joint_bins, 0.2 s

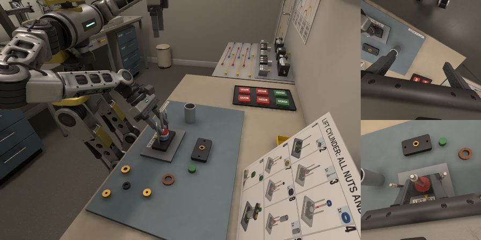R joints 77 74 -104 128 -150 66 88, 432 -315 99, 59 -16 -79, -26 -96 0, 42. L joints 113 8 -84 82 -69 102 -102, 403 -26 359, 0 0 -100, 0 100 0, 110. Torso joints 432. Base. Camera 553 -843 526, -8 80 -60, 100 7 -5

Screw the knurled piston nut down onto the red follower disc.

152 134 124 136 148 135 118 98 128 128 128 128 128 128 128 255 128 128 128 128
